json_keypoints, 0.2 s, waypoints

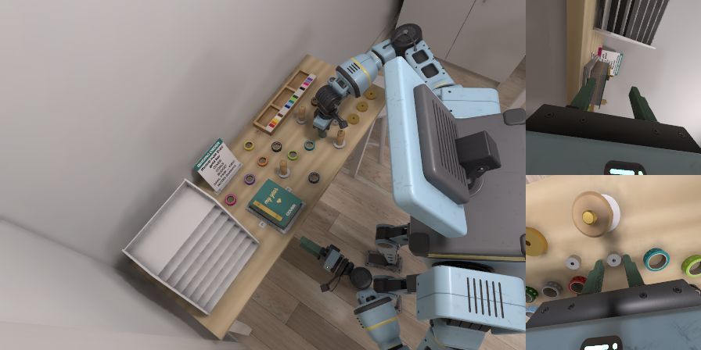R 417 -392 32, 0 0 -100, 43 90 -1, 35. L 436 87 70, 91 -42 1, 0 2 100, 60. Base. Camera 417 404 1224, 16 -42 -89, -98 -18 -9
{"right": {"points": [416.9, -391.3, 151.9, 404.9, -416.7, 32.0, 428.4, -367.1, 31.8]}, "left": {"points": [327.1, 138.1, 68.9, 435.8, 88.4, 109.9, 435.9, 86.6, 30.4]}, "base": [0.0, 0.0, 0.000]}

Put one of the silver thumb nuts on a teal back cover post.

{"right": {"points": [417.6, -392.0, 133.9, 405.6, -417.4, 14.0, 429.2, -367.7, 13.8]}, "base": [-0.1, 0.2, 0.000]}
